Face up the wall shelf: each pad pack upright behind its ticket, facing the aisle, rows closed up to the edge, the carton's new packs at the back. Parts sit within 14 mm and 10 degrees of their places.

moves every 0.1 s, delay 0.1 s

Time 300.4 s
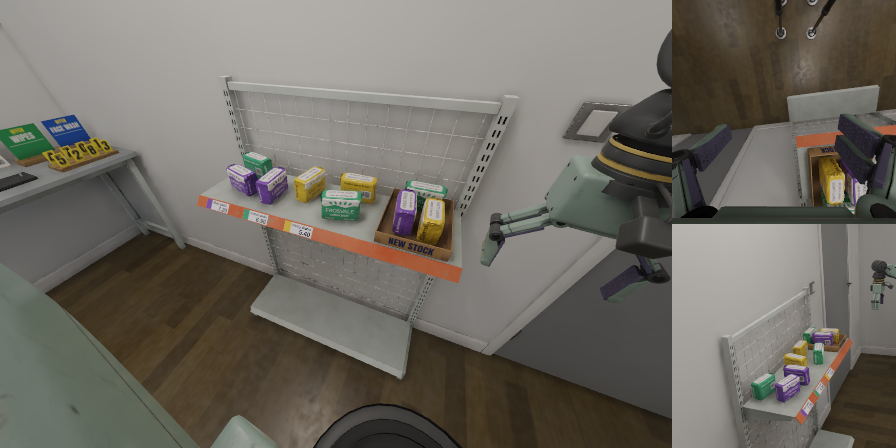C540 R568561297500600500414500550120e585540218

hold
B501502500
B504505500
B507511500
B511517500
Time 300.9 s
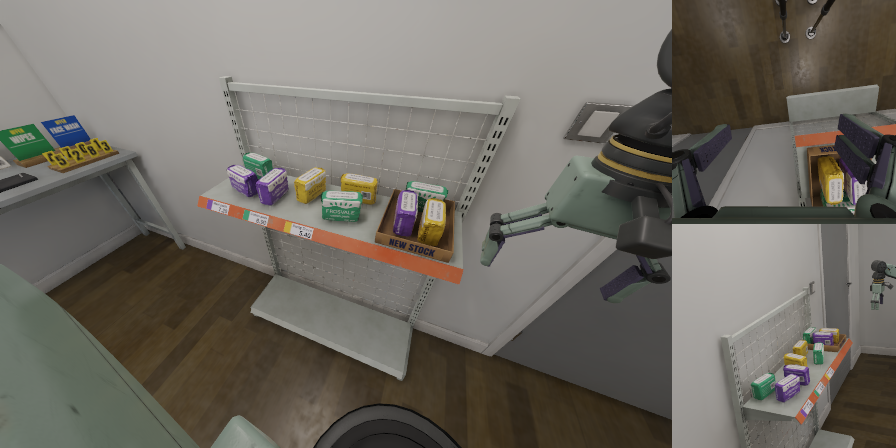C540 R568561297500600500414500550120e585540218

B514523500
B518528500
B521532500
B523536500
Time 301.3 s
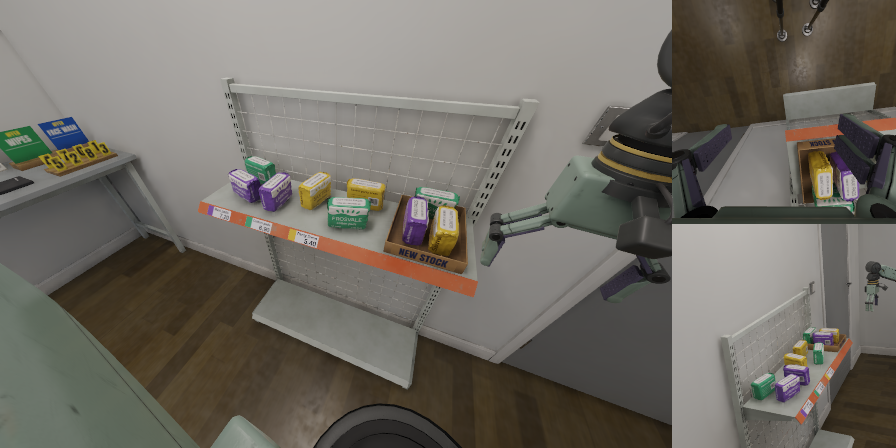C540 R568561297500600500414500550120e585540218

B524538500
B527542500
B528543500
B528544501
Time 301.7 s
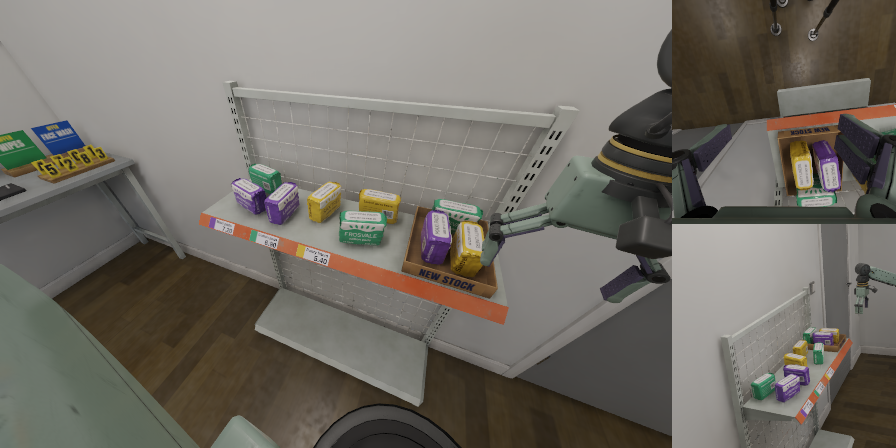C540 R568561297500600500414500550120e585540218

B528544501
B528543500
B527542500
B525539500
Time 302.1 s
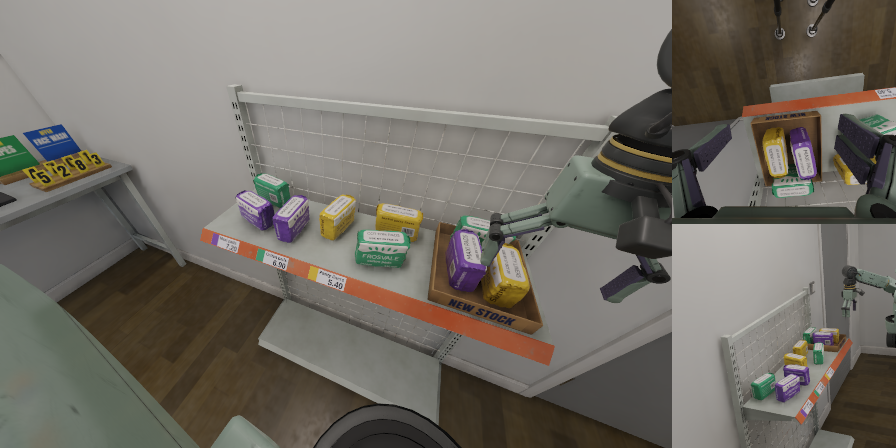C540 R568562297500600500414500550120e585540217

B523536500
B521532500
B518529500
B515524500
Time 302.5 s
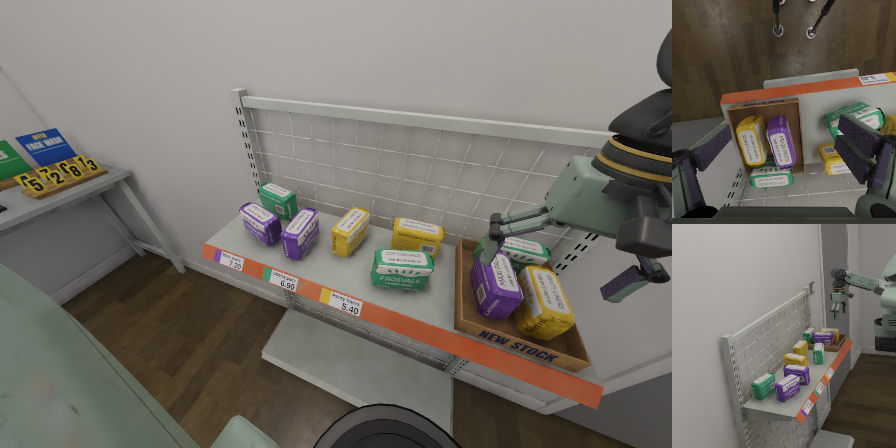C540 R568562297500600500414500550120e585540217

B512519500
B508512500
B505507500
hold
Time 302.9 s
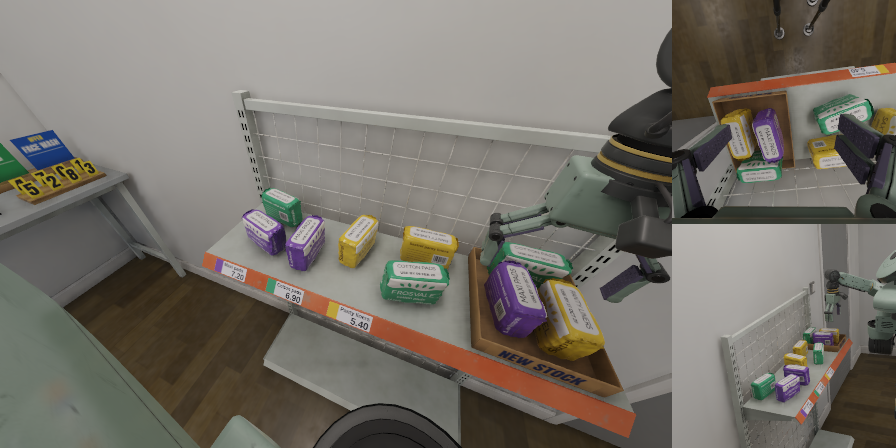C540 R568562297500600500414500550120e585540218

hold
hold
R497501502500501500460
R491503505500504500460
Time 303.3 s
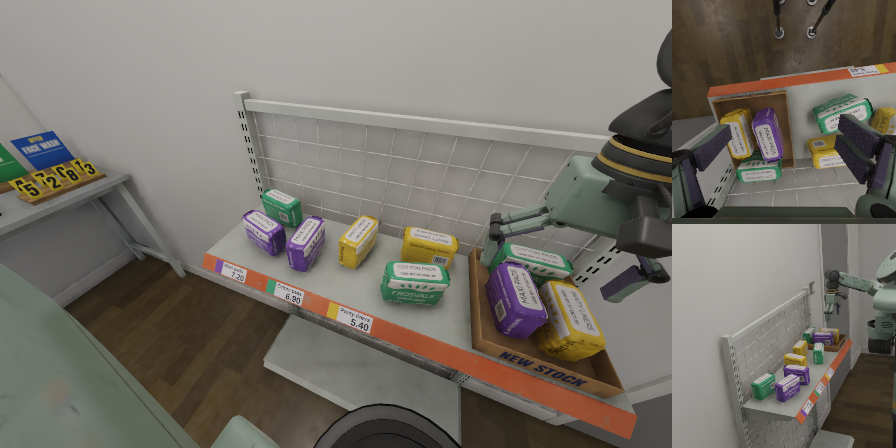C540 R568562297500600500414500550120e585540218

R479505512500509500460e502496513
R466508519500515500460e505495524
R454510527500519500465e505491535
R445511531500523500500e502486543
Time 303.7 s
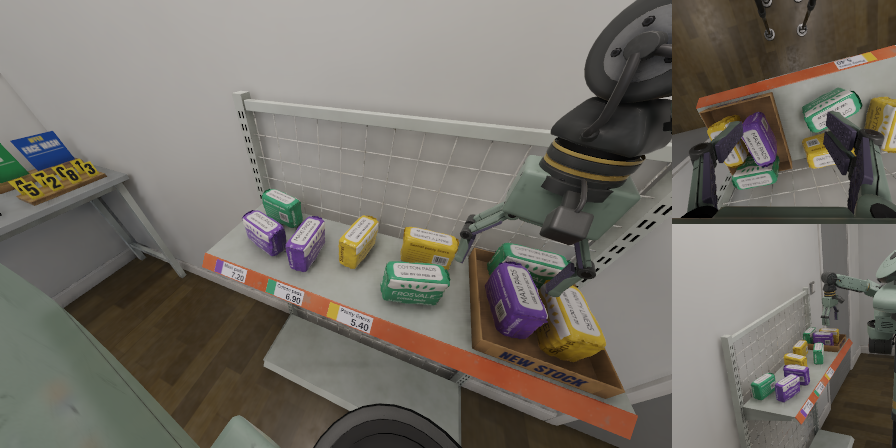C540 R558564303500600500423500564095e585538223

R442511532500524501500e499486549
R443510533501525501500e500493558
R443510533501525501500e500502568
R442511533501525501500e496507575
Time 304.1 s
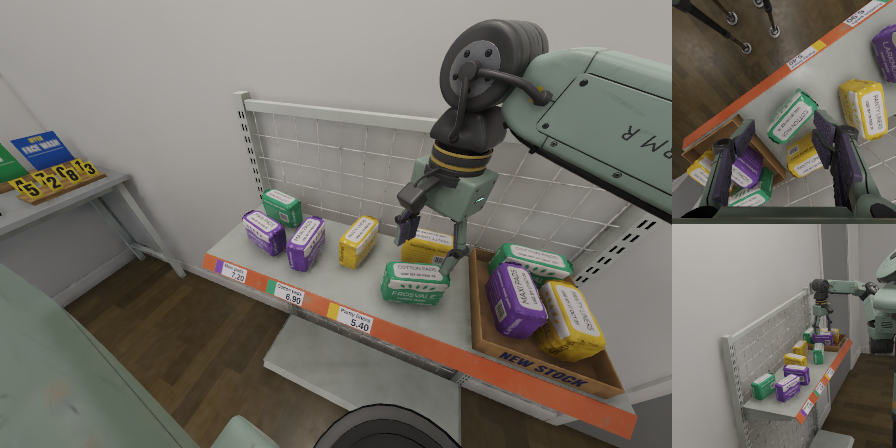C540 R531569319501600500454501589073e586533252

R442511533501525501500e490511577
R442511533501525501500e481508573
R441511534500525501500e473505569
R441511534500525500500e467505565
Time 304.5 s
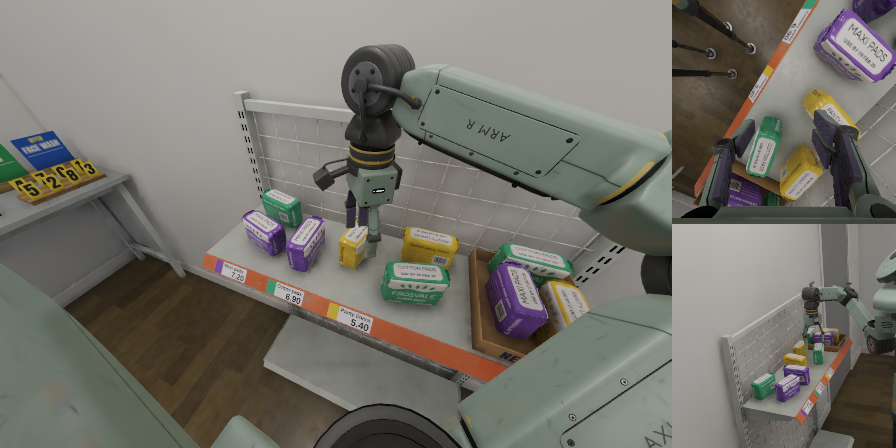C540 R506574332500600499488501599073e578536282

R443511533501524500500e463508561
R442511533501525501500e459508556
R442511534501525501500e456510551
R441511534501525501500e450507546
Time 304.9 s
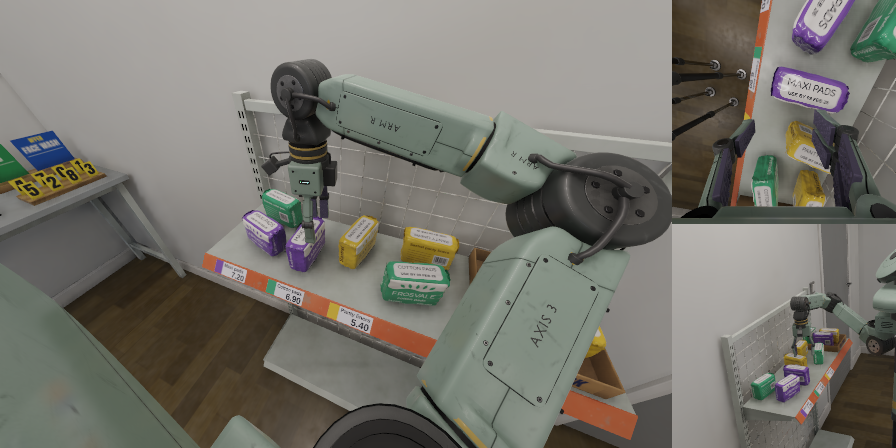C540 R486578344500600499519501598073e566538301

R441512534501525500500e448511542
R444511533501524500500e448508534
R449511530501522501500
R457510526501519501500
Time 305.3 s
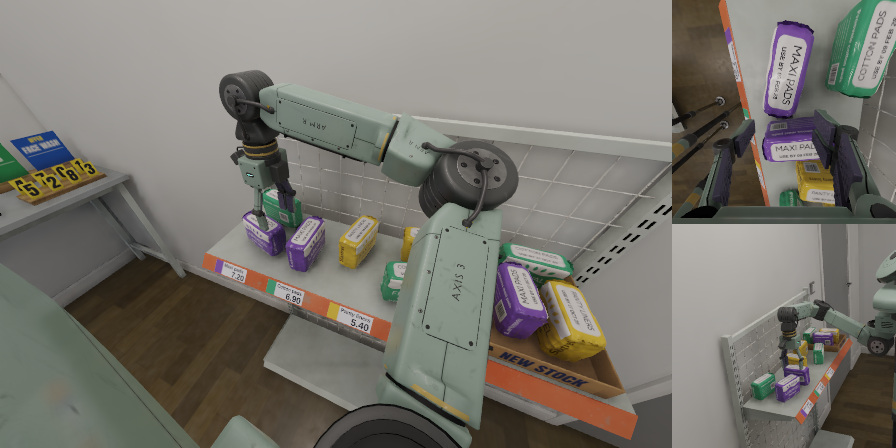C540 R460583359501600499555501584073e539541321

R472507517501513501500
R485504510501507500500
hold
hold
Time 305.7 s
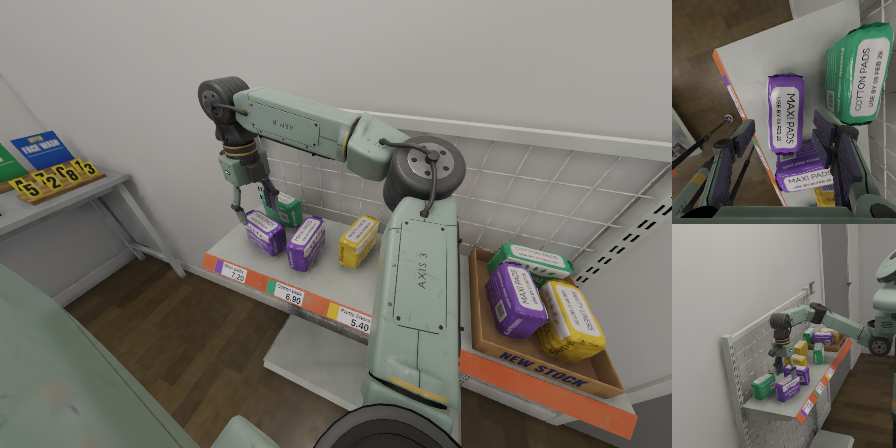C540 R451585364501600499565500576073e530541324

hold
hold
R501507500
R501514499
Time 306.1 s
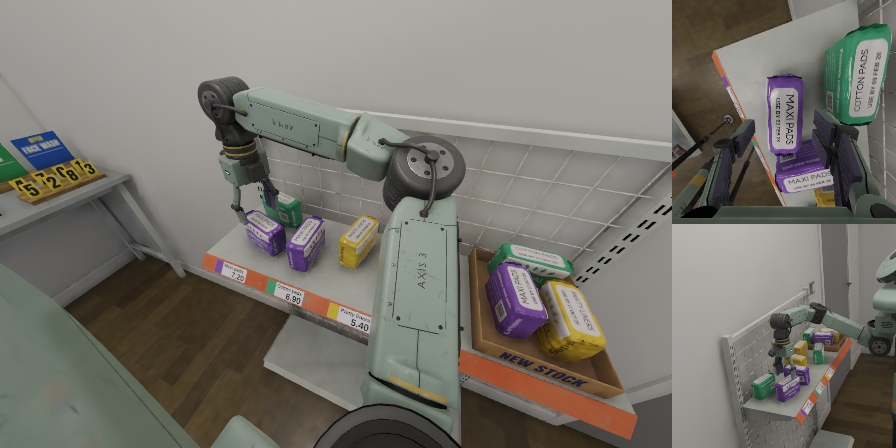C540 R452585364500600500565500576073e530541324

R502520499
R502522500
R501520500
R500516500
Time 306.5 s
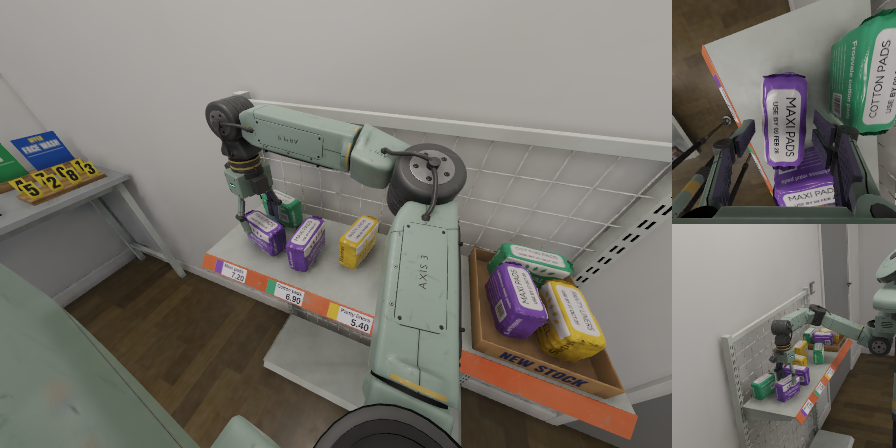C540 R452594363500600500565500576073e533545325

R500509500
R500504500
hold
R500501500
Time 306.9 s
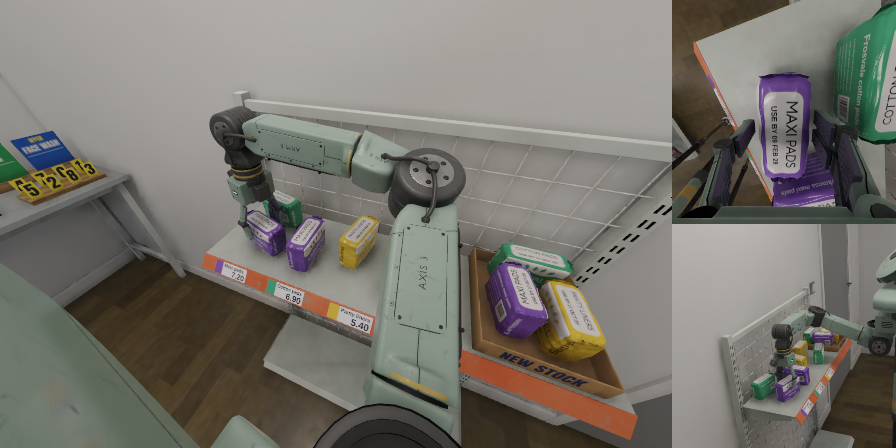C540 R452597363500600500565500576073e533546325

R500500500500500500474
R500500500
R500500500
hold
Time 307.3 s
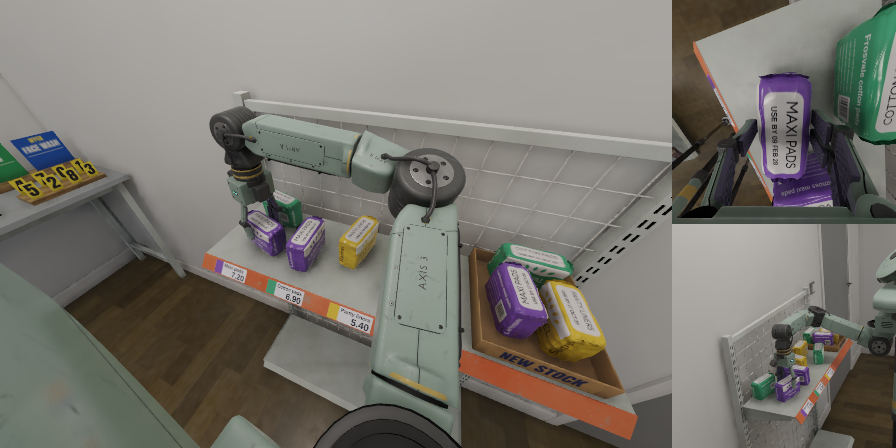C540 R452597363500600500565500576063e533546325

hold
hold
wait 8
R499493499500499500500
R496485497500498500500
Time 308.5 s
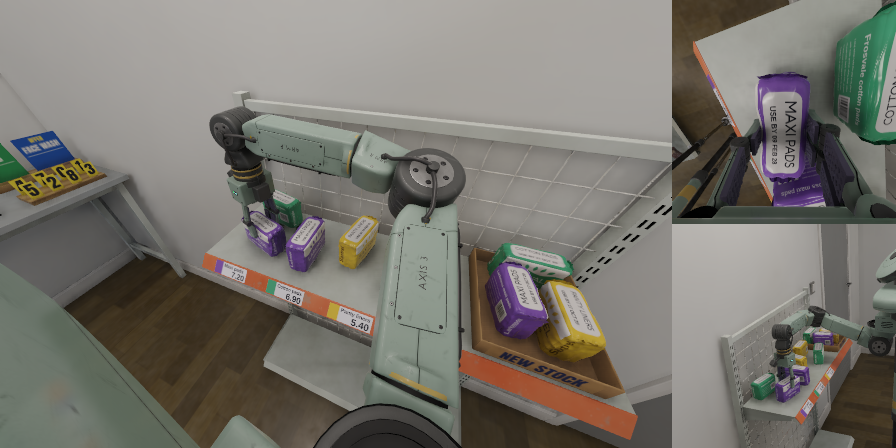C540 R452597363500600500565500576048e533546325

R486478492500493500500
R475476487500487500500
R467483482500482500500
R467494482500482500500
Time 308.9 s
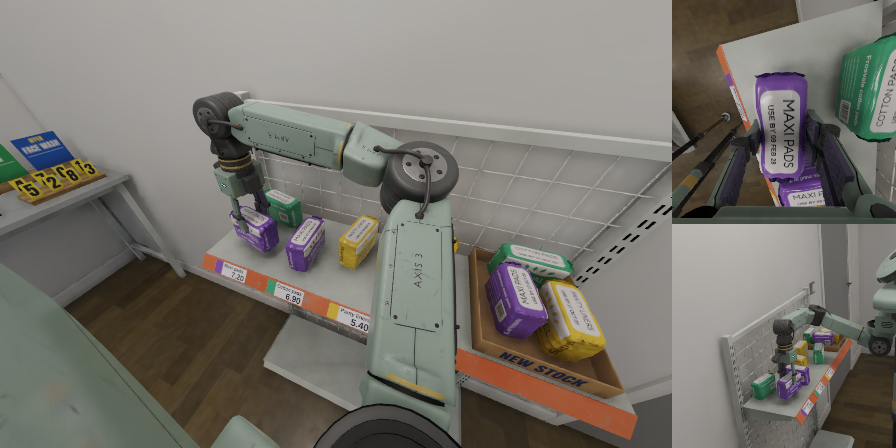C540 R445588359500600500554500584048e526543325

R474499486500486501500
R486500493500493501500
R495500497500497500500
hold
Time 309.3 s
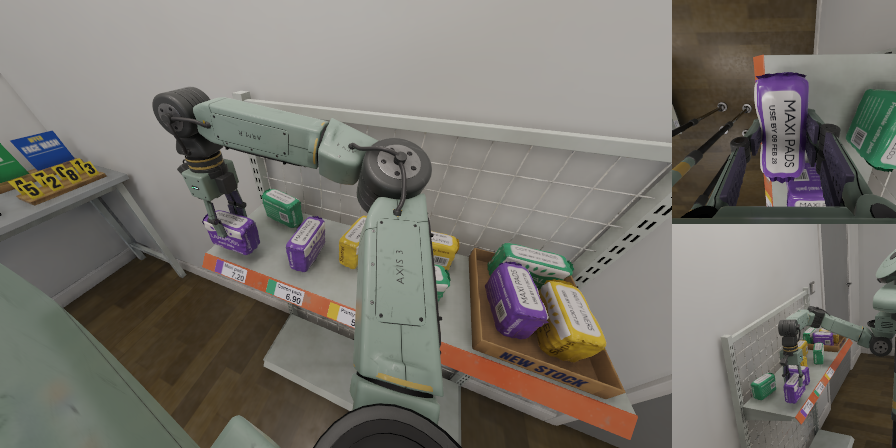C540 R436587354500600500539500592048e520543327

hold
hold
hold
hold
hold
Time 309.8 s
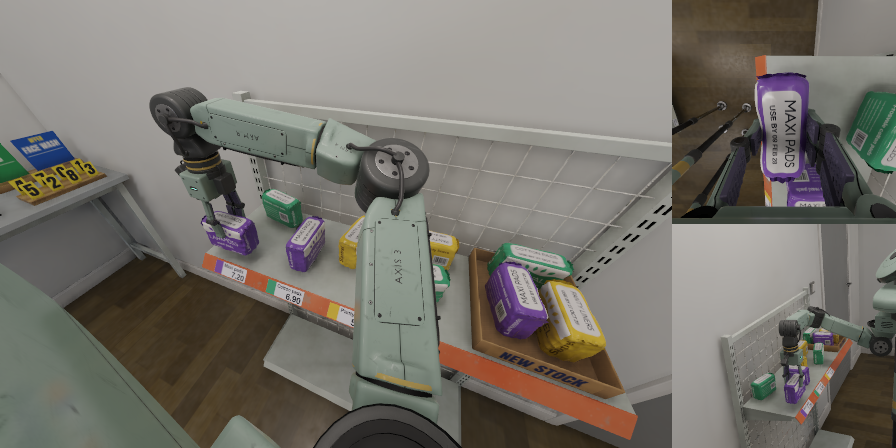C540 R436588354500600500538500592048e520543327

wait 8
R500505500
R500511499
R500516499500501500500
R500517499
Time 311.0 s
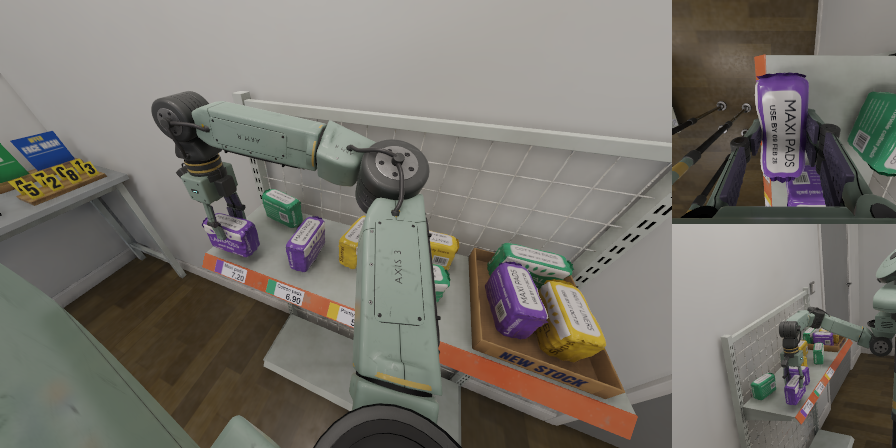C540 R436591354500600500538500592048e521545327

R500515500
R500511501
R500507500
R500504500500500500509
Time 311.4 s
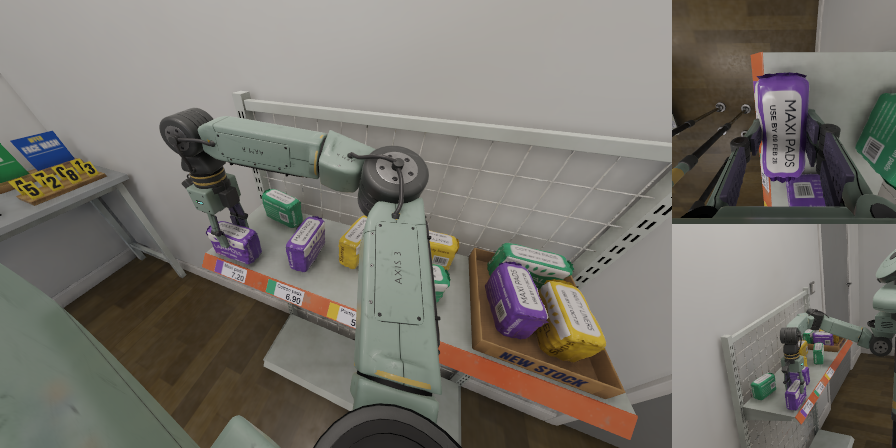C540 R436596354500600500539500592048e521547328

hold
R500500500
hold
hold
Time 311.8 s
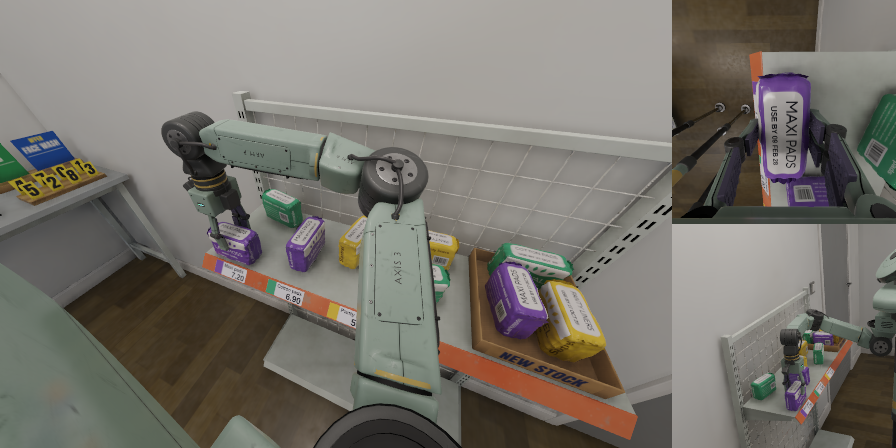C540 R436597354500600500539500592057e521547328

hold
hold
R500492500
R501484500500499500500
R505474500500495500500
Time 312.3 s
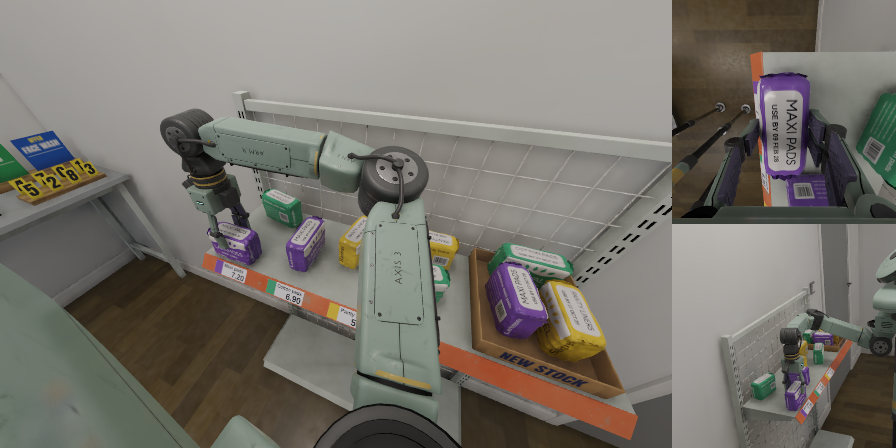C540 R436595354500600500539500592057e521546328

R512469500500488500516
R526477500500475500500
R539491499500462500500
R550499500500451500500
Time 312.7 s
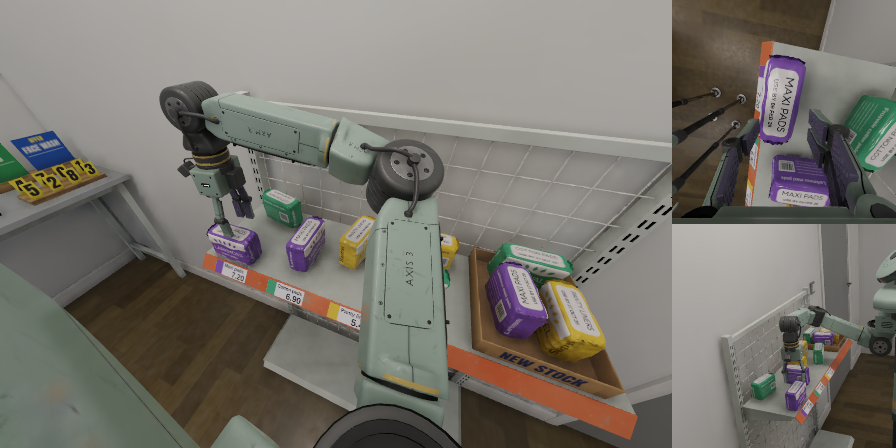C540 R446585354500600500505500600069e529545326

R555500499500446500500
R558500499500443500500e548517488
R557500499500443499500e546508482
R550500500500450499500e538497478
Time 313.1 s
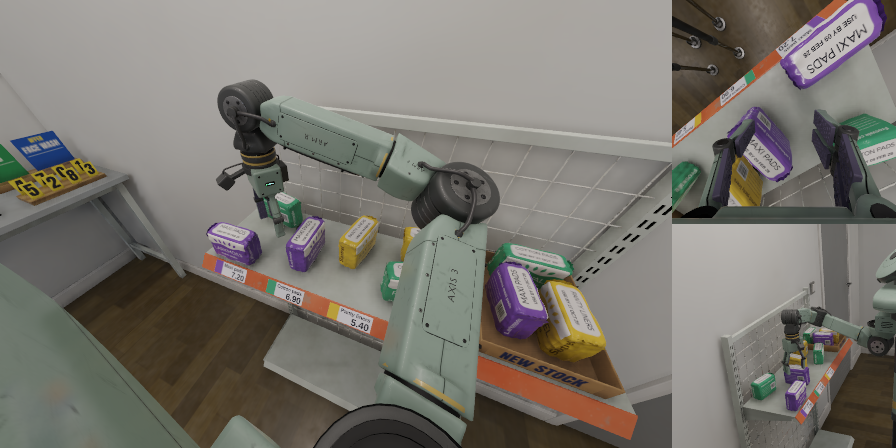C540 R469585354499600501433499574073e549551320

R542500499499457499500e531500481
R528500499499471499500e520501487
R514501500500485499500e510498492
R504500501500495499500e503496496
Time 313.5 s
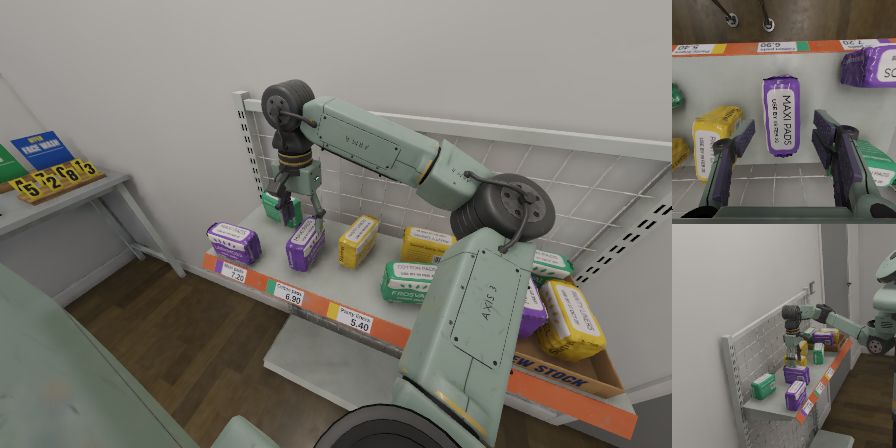C540 R482585353500600500408500538073e559550314

R501500500
hold
R500500500500500500500
R500501500
R499506500
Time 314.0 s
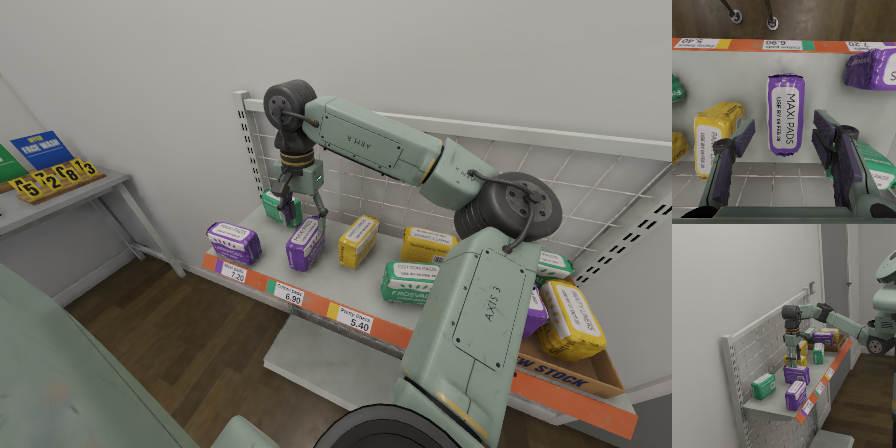C540 R482584353500600500407500537073e559550314

R499513500
R499519500500501500500
R500522500
R500520500
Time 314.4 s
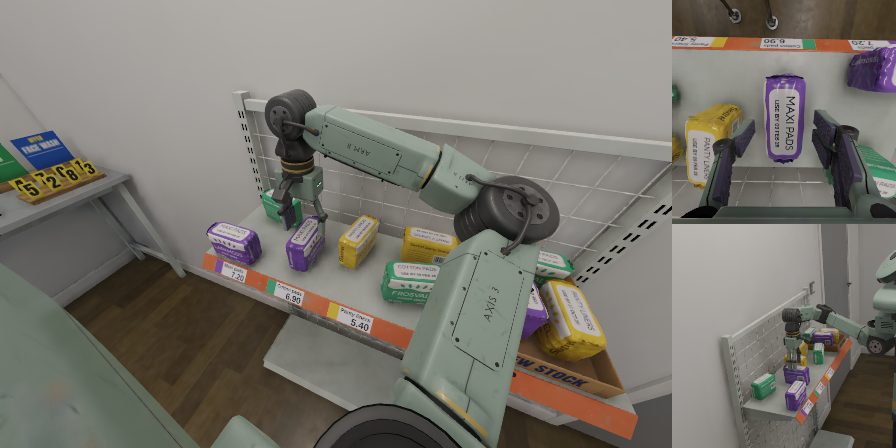C540 R482590353500600500407500538073e560553314

R500515500
R500509500
R500505500
hold
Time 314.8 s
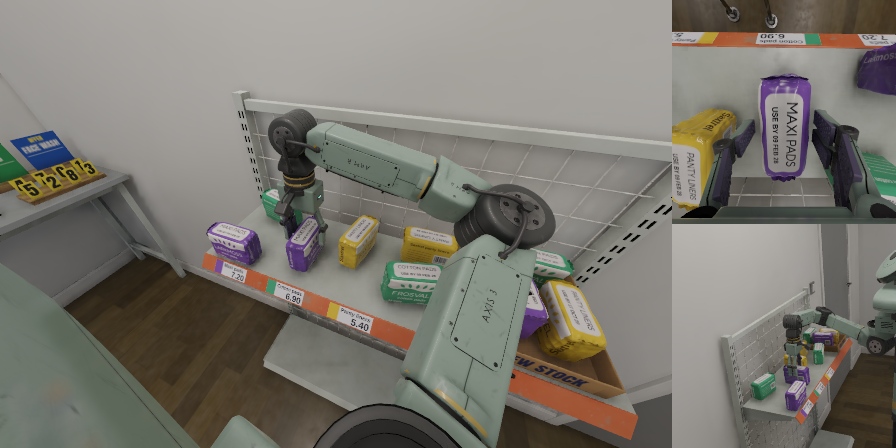C540 R482596353500600500407500538073e561555315

hold
R500500500500500500474
hold
hold
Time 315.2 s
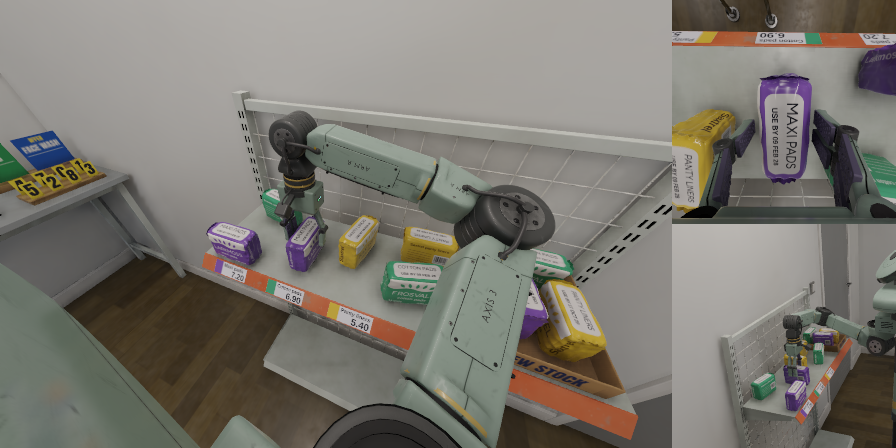C540 R482596353500600500407500538070e561555315

hold
hold
hold
hold
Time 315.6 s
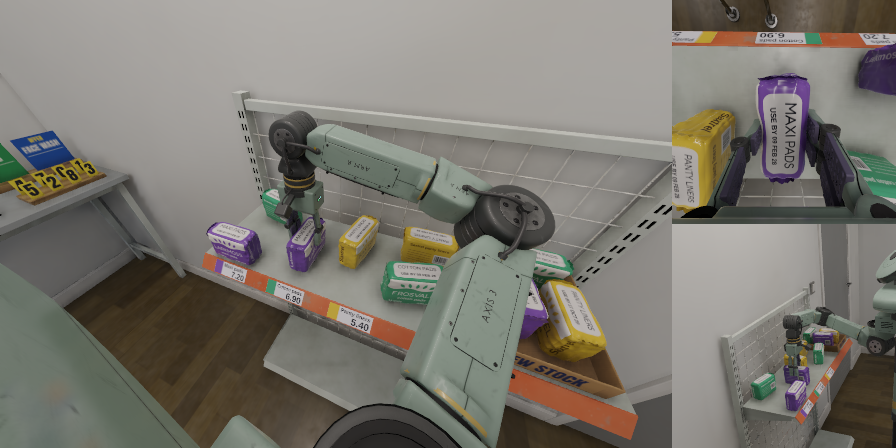C540 R482596353500600500407500538048e561555315

R500501500
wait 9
R500492500
R500482500
R498464501500503500500
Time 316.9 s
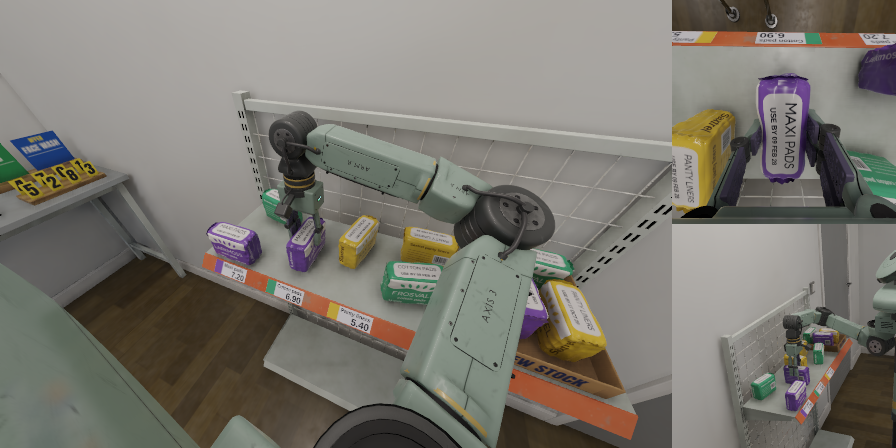C540 R482596353500600500407500538048e561555315

R494450503500508500500
R482448507500520500500
R470459512500532500500
R460477517500544500500
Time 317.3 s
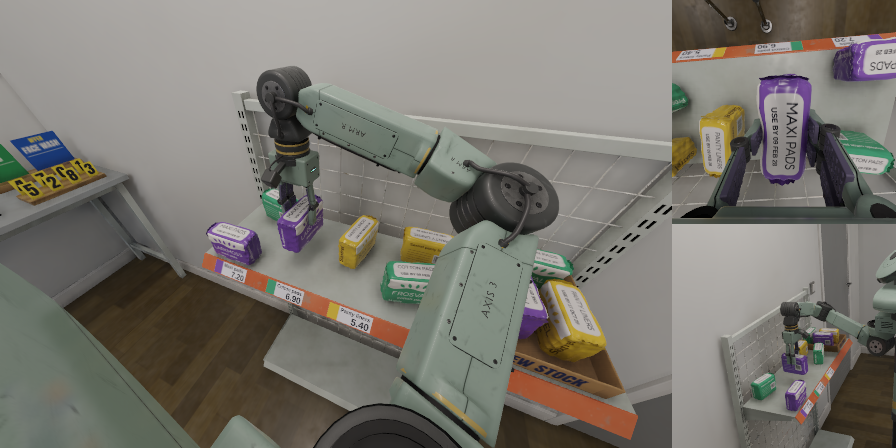C540 R477575356500600500417500556048e550541315

R455492520500552500500e455484513
R451499521500557500500e451493517
R451501521500557500500e451495514
R455501520501553500500e453501513
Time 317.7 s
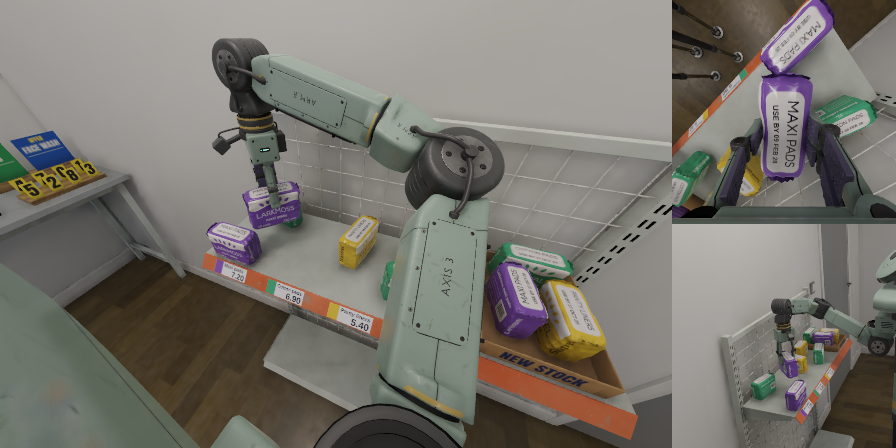C540 R458572364500600499478501598048e530536321

R461502517501546500500e458506511
R473508512501531500500
R484514508501518500500
R494527504501508501500
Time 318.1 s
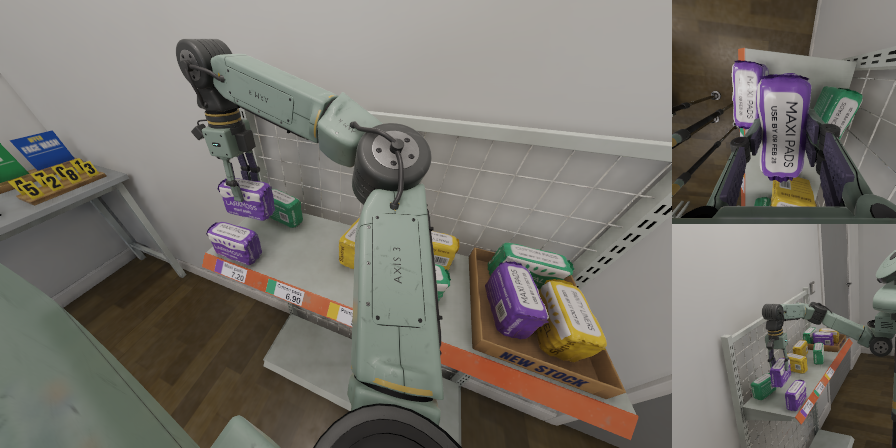C540 R444573370501600499534500594048e516538324

R498536501
R501532500
R500520500
R500508500500500500500
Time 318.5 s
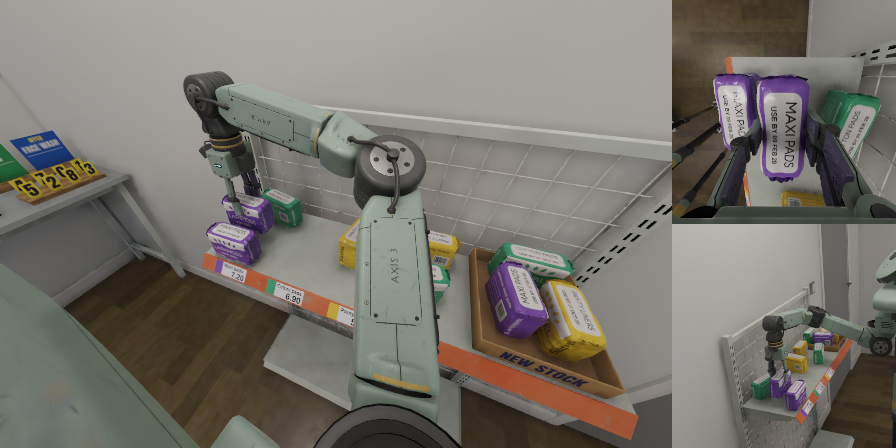C540 R443586370500600500538500592048e520543326

R500502500
hold
hold
hold
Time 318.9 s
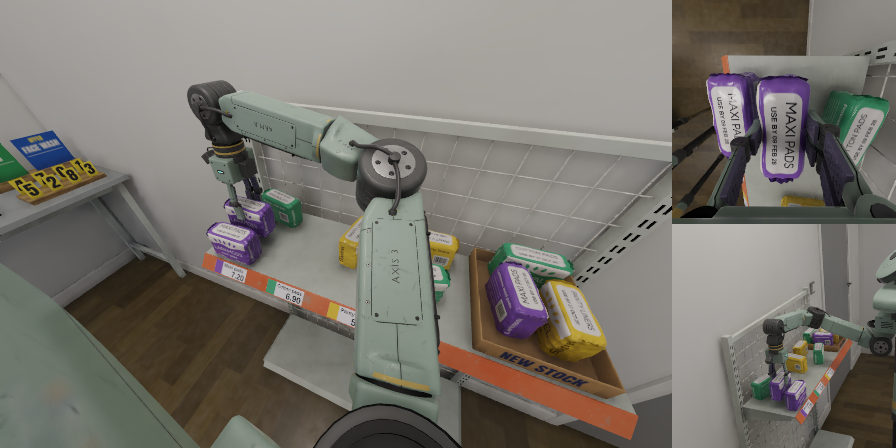C540 R443587370500600500538500592048e520543327

hold
hold
hold
hold
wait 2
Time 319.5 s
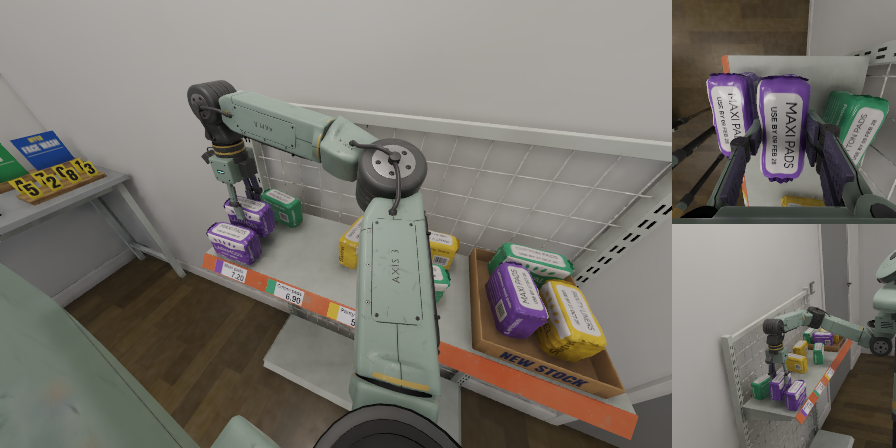C540 R443587370500600500538500592048e520543327

hold
hold
hold
R500505500
R499511500500499500500
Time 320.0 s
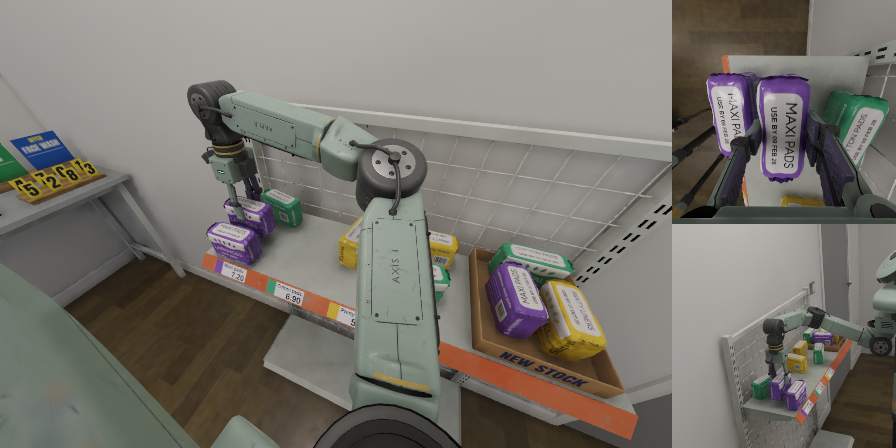C540 R443587370500600500538500592048e520543327

R500517500
R500518500
R500516500
R500511500
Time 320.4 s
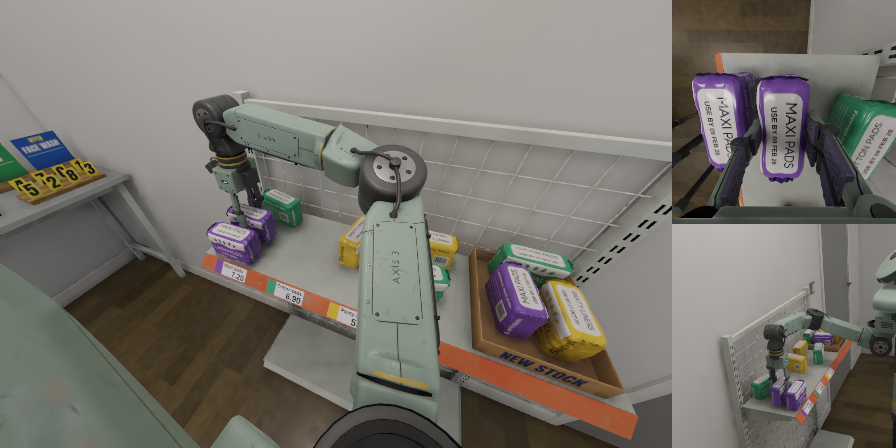C540 R442595370500600500537500593048e521546328

R500507500
R500504500500500500509
hold
R500500500
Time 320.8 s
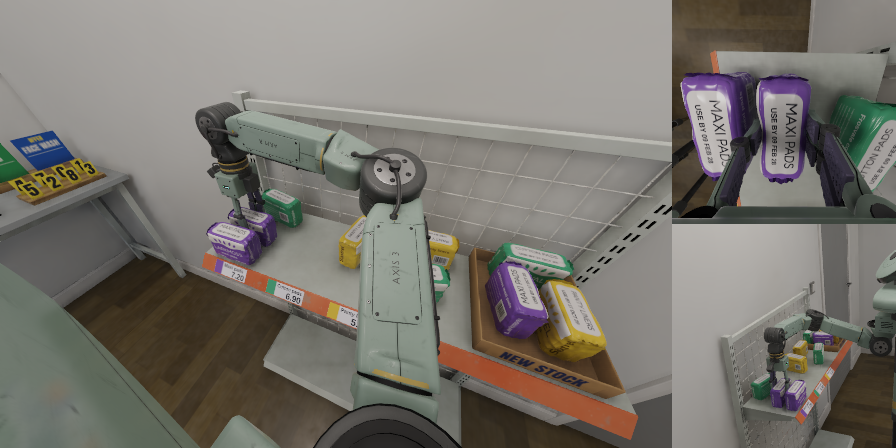C540 R442597370500600500537500593050e521547328

hold
hold
hold
hold
R500492500
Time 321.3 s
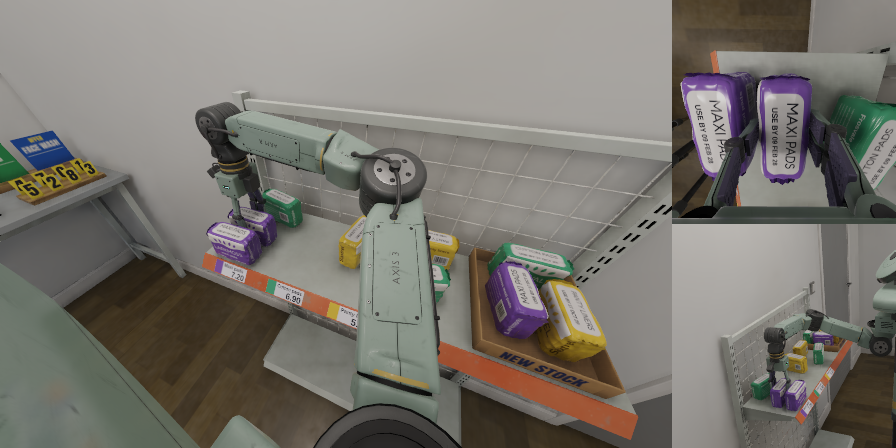C540 R442596370500600500537500593057e521547328

R500483500500501500500
R501473502500508500500
R503469504500517500512
R505478507500531500500
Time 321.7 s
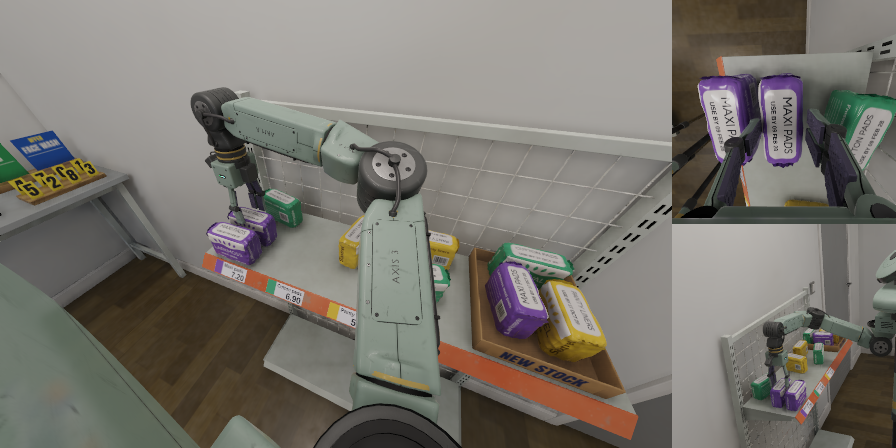C540 R443587371500600500548500588058e520543327

R508491509500543500500
R510499512500551500500e502502501
R510500513500554500500e502504502
R510501513500556500500
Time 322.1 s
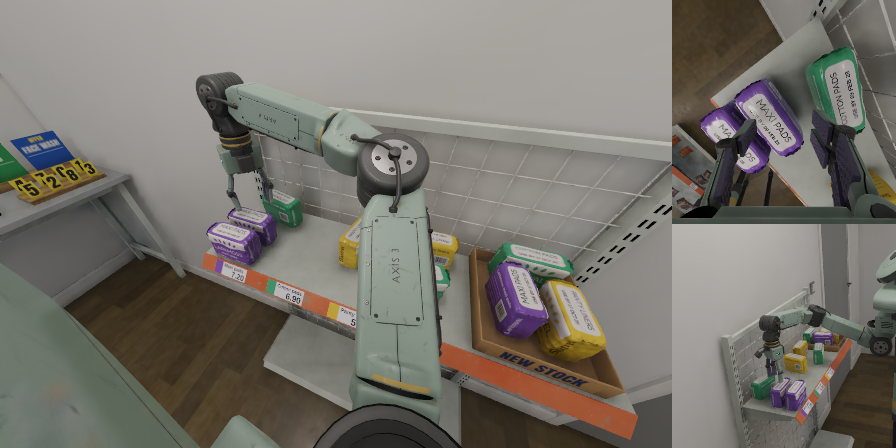C540 R447584376500600500593500537069e520542326

R510500513500557500500
R510500513500556500500e500502501
R509500513500555500500e500504502
R510501513500556500500
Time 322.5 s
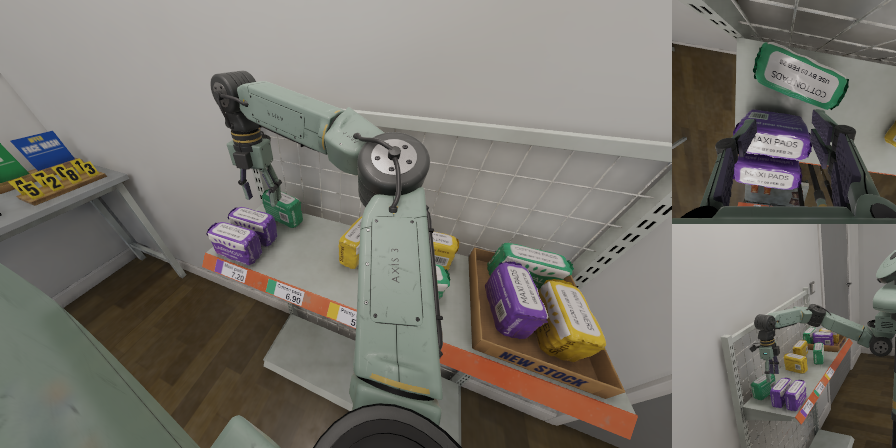C540 R450584381500600500595500467069e520541326

R510499512500557499500
R510499512500556500500e498502502
R509500513500556500500e498505503
R510501513500556500500
